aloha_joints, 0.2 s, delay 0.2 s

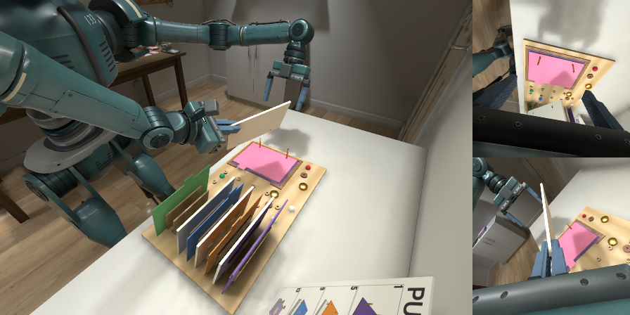R joints 116 19 -140 113 -46 -25 6, 476 61 229, 41 83 -39, 70 -56 -45, 4. L joints 75 46 -65 62 97 -98 90, 544 317 192, -11 -36 -92, 96 -28 -1, 110. Torso joints 386. Base. Camera 664 -380 522, -30 72 -63, 93 37 -2
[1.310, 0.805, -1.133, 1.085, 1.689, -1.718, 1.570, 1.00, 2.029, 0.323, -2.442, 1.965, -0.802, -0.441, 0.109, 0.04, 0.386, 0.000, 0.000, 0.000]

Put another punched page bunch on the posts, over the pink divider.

[1.310, 0.806, -1.133, 1.086, 1.689, -1.718, 1.570, 1.00, 1.800, 0.170, -2.272, 2.020, -0.195, -0.969, -0.167, 0.00, 0.386, 0.000, 0.000, 0.000]
